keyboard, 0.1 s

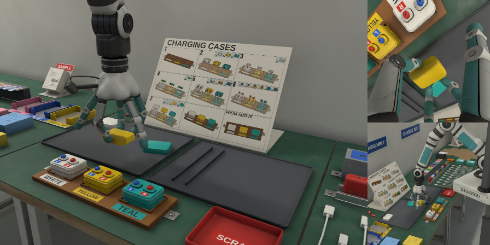R -151 289 710, 0 100 1, 52 0 85, 55, tips 0 -36 147, 102 -33 138, 20 28 147, -20 29 146, -101 -33 138. Base. Camera 370, 1 35 94, 100 -2 0

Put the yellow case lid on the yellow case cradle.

> a1 s22 x15
